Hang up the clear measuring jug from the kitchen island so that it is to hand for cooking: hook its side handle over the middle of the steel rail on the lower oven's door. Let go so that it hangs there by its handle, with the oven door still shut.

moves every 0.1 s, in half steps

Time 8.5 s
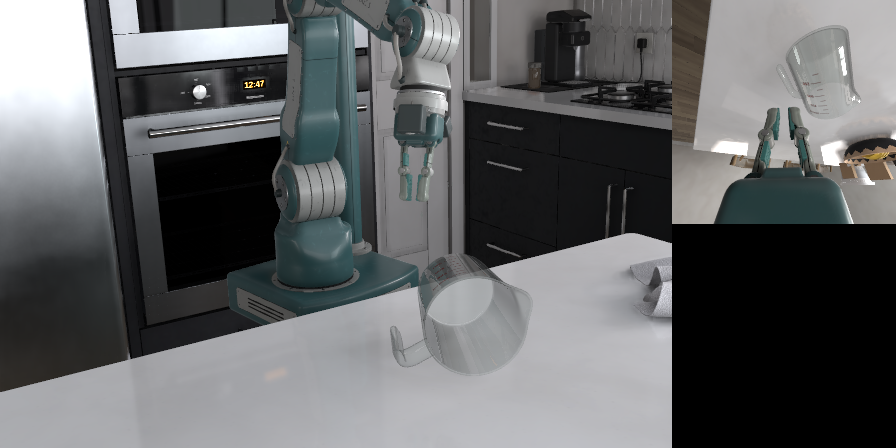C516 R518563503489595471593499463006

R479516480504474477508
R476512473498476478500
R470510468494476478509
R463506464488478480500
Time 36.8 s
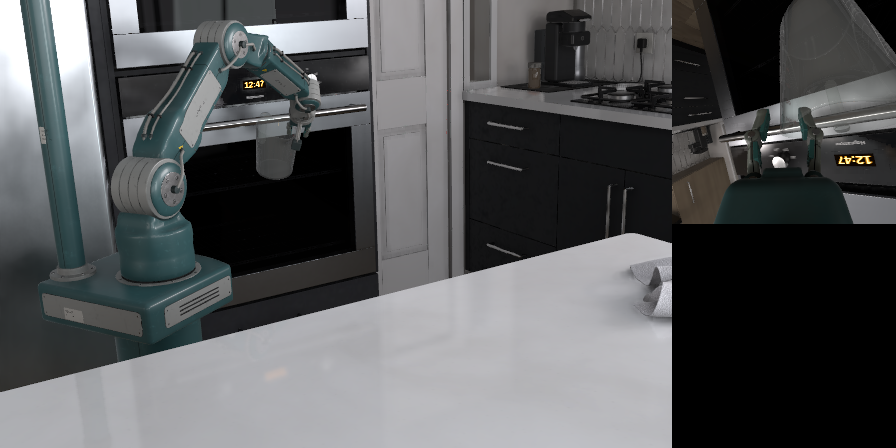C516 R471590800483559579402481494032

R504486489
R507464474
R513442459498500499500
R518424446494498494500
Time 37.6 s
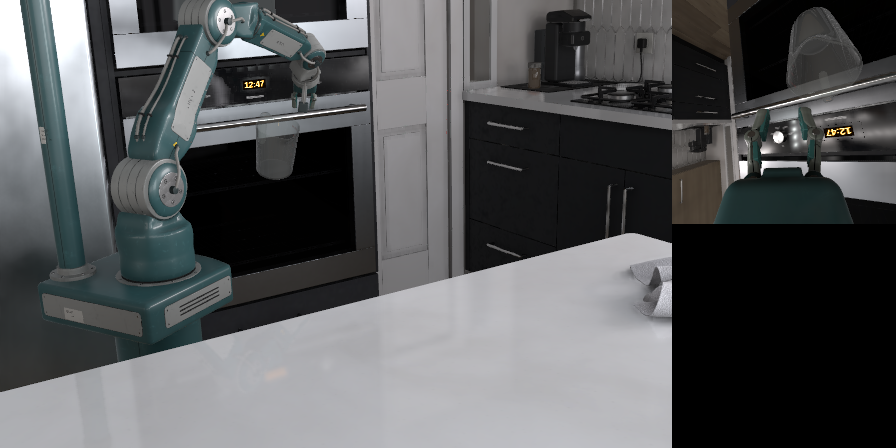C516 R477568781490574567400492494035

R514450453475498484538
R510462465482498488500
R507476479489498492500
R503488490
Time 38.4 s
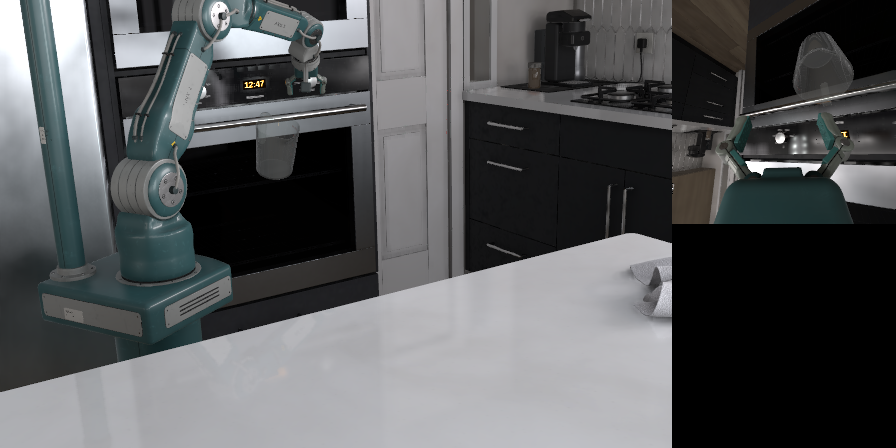C516 R480561774496582557400500494070

hold
hold
hold
hold
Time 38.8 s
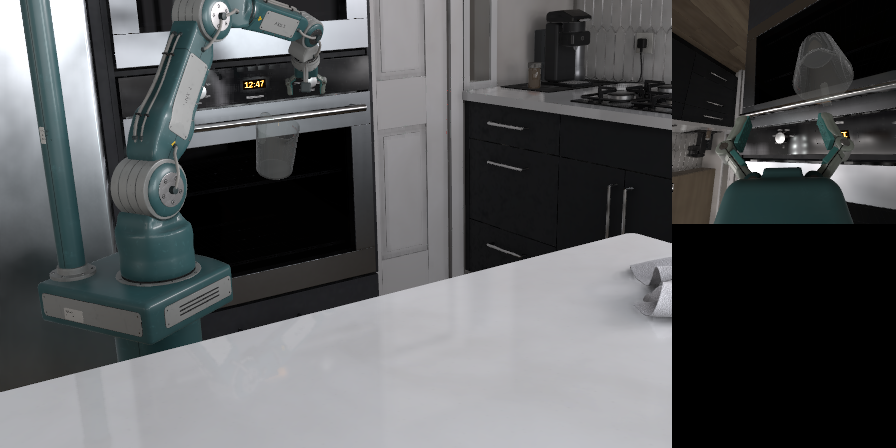C516 R480561774496582557400500494070

done
